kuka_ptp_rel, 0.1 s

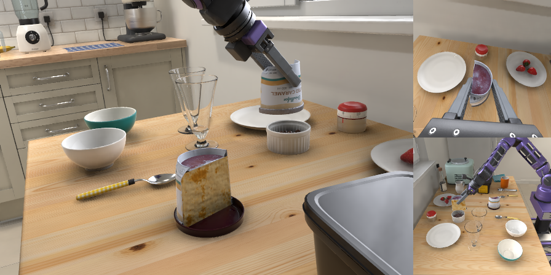R joints -150 -46 -115 107 -100 45 -95, 635 151 150, 68 3 -73, 6 -100 1, 42. Torso joints 62. Camera 224 -433 293, 36 87 -34, 91 -40 -7

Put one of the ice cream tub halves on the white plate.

PTP_REL {A1 -1.50, A2 -2.26, A3 -0.12, A4 -3.21, A5 1.07, A6 -1.53, A7 -5.61}
GRIP(36.6)
